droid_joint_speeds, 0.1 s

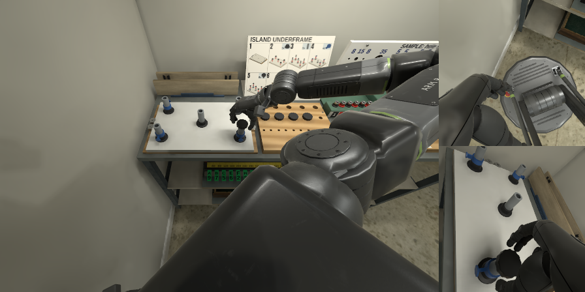R joints 60 112 -84 128 71 -30 21, 289 -442 943, -1 0 -100, 99 12 -1, 54, tips 15 12 124, 24 81 125, 6 81 125, -10 40 66, -21 39 59. L joints -34 10 -4 140 22 -102 28, 101 145 789, -61 -35 -71, -75 -2 66, 96, tips 15 12 123, 21 -106 124, 4 -106 125, -13 -107 122, -28 -104 102. Torso joints 336. Base. Head -46 54. Camera 45 -55 1417, 40 -42 -81, -72 -69 1

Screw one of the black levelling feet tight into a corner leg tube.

[0.04, -0.09, 0.03, -0.34, 1.64, -0.17, -2.34, 0.43, 0.000, 0.000, 0.000, 0.000, 0.000, 0.000, 0.000, 0.000, 0.000, 0.000, 0.000, 0.000, 0.000, 0.000, 0.000, 0.00, 0.00, 0.00, 0.00, 0.00, 0.00, 0.00, 0.00, 0.000, 0.000, 0.000, 0.000, 0.000, 0.000, 0.000, 0.000, 0.000, 0.000, 0.000, 0.000, 0.000, 0.000, 0.000, 0.000, 0.000, 0.000, 0.00, 0.00, 0.00]
